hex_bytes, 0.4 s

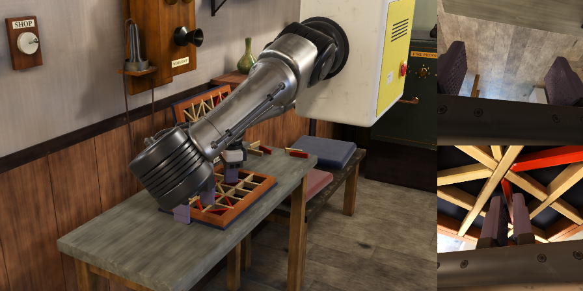R 35 625 1381, 0 100 -2, -23 2 97, 11. L -58 529 999, 1 100 1, 52 -1 85, 94. Camera 668, 0 35 94, 100 1 0

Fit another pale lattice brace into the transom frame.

633ABB74D7F2803A47E35800800800800800800004
